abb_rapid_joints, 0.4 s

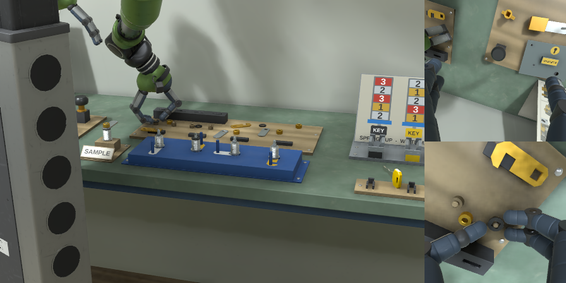R joints -59 17 45 -43 -69 -73, 364 119 7, -1 0 -100, -87 49 0, 18, tips 0 -18 129, 12 17 130, -12 17 130. L joints 14 -30 130 -31 -110 -77, 244 297 215, 8 -12 -99, -57 81 -15, 126, tips 0 75 145, 12 -74 147, -12 -74 147. Torso joints 833. Base. Camera -737 -1037 552, 70 62 -35, 65 -76 -1
T_ROB_R: MoveAbsJ [-59.2,17.5,45.2,-43.4,-68.5,-72.9], vmax, fine, tool0;
T_ROB_R: g_MoveTo 18.2;
T_ROB_R: Set_thumb [0.0,-18.1,129.2];
T_ROB_R: Set_index [11.5,17.5,130.3];
T_ROB_R: Set_middle [-11.5,17.0,130.3];
T_ROB_L: MoveAbsJ [13.7,-29.8,130.1,-31.3,-109.7,-77.2], vmax, fine, tool0;
T_ROB_L: g_MoveTo 126.1;
T_ROB_L: Set_thumb [0.0,75.2,145.4];
T_ROB_L: Set_index [11.5,-74.1,146.5];
T_ROB_L: Set_middle [-11.5,-74.1,146.5];
Set_torso [833.3];
Set_base [0.0,0.0,0.0];

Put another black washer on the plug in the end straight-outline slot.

T_ROB_R: g_MoveTo 3.4;
T_ROB_R: Set_thumb [0.0,-9.8,129.2];
T_ROB_R: Set_index [11.5,9.6,130.3];
T_ROB_R: Set_middle [-11.5,9.1,130.3];
Set_base [0.2,0.0,0.0];
